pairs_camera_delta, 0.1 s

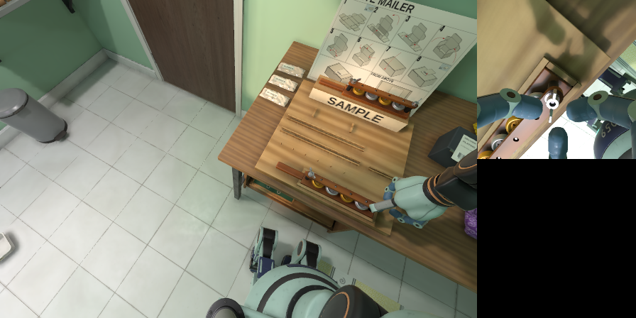R 385 126 511, 0 42 91, -35 85 -39, 24, tips 0 -22 133, 16 9 132, -16 11 132. Base. Camera 615, 0 -41 -91

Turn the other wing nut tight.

position x=+0 y=-1 z=-1 rotation rx=+0.0 ry=-9.9 rz=-22.1 grip=+1 thumb thumb_x=+0 thumb_y=+1 thumb_z=+0 index index_x=+1 index_y=+1 index_z=+0 middle middle_x=-2 middle_y=+0 middle_z=+1 | base forward=+0 left=+0 turn_left=+0.0
